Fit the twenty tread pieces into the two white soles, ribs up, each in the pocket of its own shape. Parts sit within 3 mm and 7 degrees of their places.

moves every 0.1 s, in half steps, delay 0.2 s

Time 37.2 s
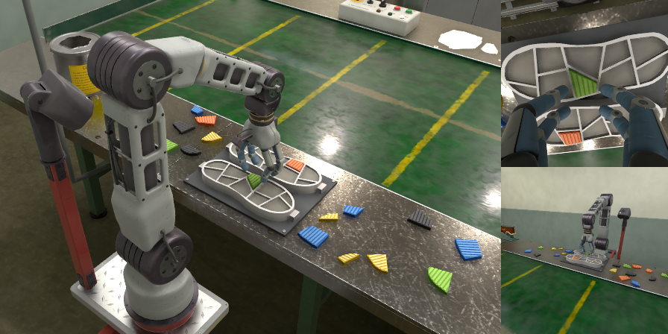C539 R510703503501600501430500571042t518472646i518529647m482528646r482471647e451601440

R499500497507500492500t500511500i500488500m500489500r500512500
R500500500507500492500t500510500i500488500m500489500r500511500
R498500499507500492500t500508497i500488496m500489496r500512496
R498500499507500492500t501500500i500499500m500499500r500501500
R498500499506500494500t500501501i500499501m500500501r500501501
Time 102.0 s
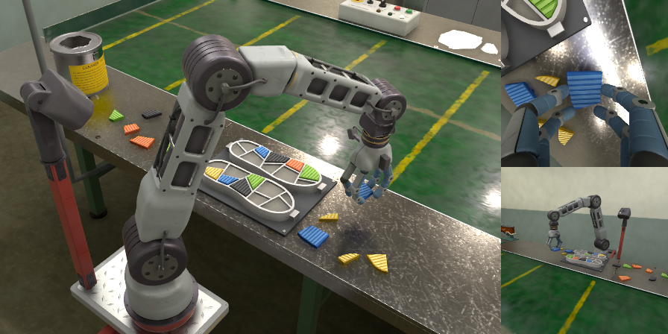C539 R569701480501600500588499547044t519471647i518532647m482522645r482478645e485607451

R395502563502470501500
R403506559502470501500
R417508551500474500500
R433510542499478502500
R452514530501484503500
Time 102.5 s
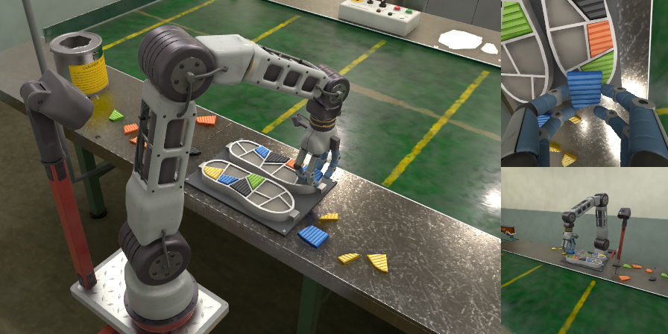C539 R543701496500600500573500568044t519471647i518532647m482522645r482478645e468603451

R471518518502490501500
R487516506
R496508502
hold
hold
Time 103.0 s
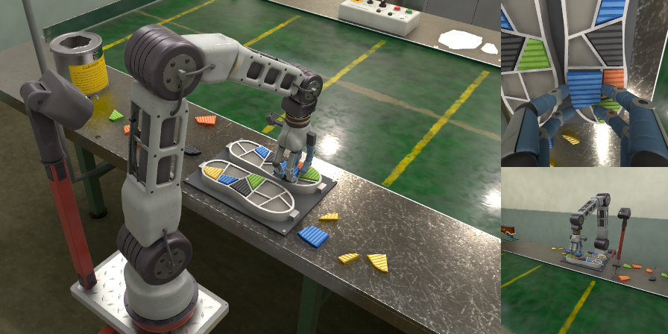C539 R531705503500600500564500577044t519471647i518532647m482522645r482478645e464603450

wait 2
R501502498t500502499i500496499r500501500
R501504498t500501500i500499500r500501500
Rt500499500i500501500m500501500r500499500
R500502500
Rt500499500i500501500m500502500r500498500
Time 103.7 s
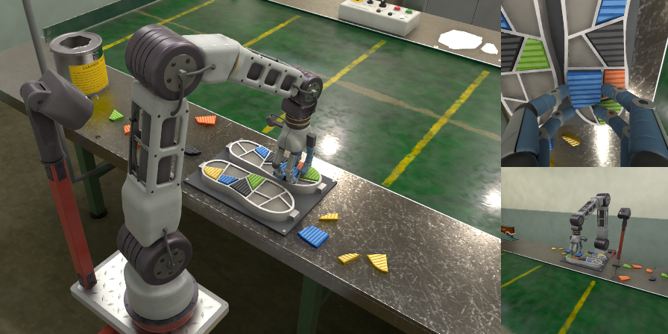C539 R531706503500600500564500577045t519471647i518532647m482522645r482477645e464603451

R500500500t500499500i500502500m500502500r500498500
R504490498t500495500i500506500m500506500r500495500
R506482497t500492500i500511500m500512501r500489501
R505484496t500494500i500507500m500512502r500489501
R501492498t500498500i500502500m500509501
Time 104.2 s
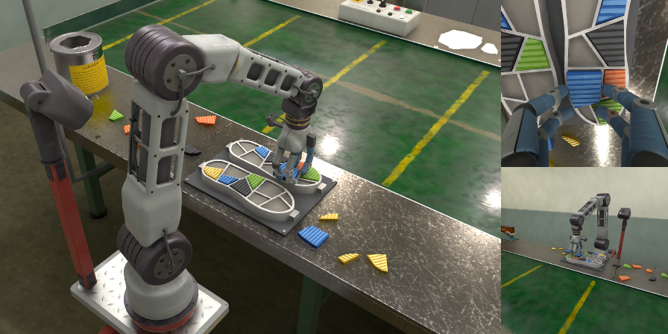C539 R532705503500600500564500577053t519466647i518536647m482526645r482473645e464602450

Ri500498500r500496500
Ri500497500m500502500r500498500
hold
R499500502498500499500t500504499i500497500m500496500r500504500
R496500507498500496500t500507499i500495500m500493500r500507500
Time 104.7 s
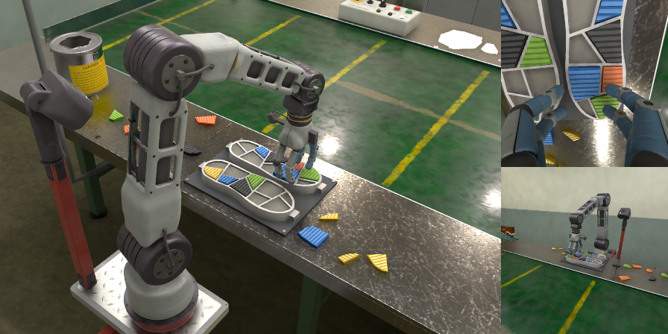C539 R532703503500600500564500577060t519462647i518539647m482537646r482463646e464602450

R496500507496500495500t500510500i500492500m500490500r500510500
R498498503494500494500t500511500i500489500m500489500r500511500
R499500502494500494500t500511500i500488500m500488500r500512500
R499500502495500492500t500511500i500488500m500489500r500512500
R499500502497500494500t500511500i500488500m500489500r500512500
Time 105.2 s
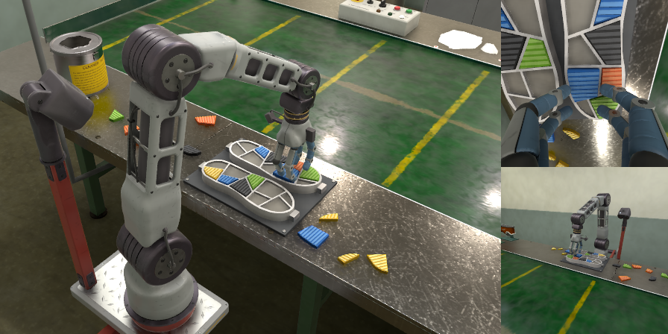C539 R532703504504600497564500577038t519475646i518529647m482526646r482474646e463602450

R500500500496500495500t500507500i500488500m500493500r500505500
R500500500494500494500t500504500i500495500m500495500r500505500
R500500500494500494500t500503500i500495500m500496500r500504500
R497500501496500495500t500503499i500495498m500495498r500506498
Rt500511495i500484493m500485493r500516493
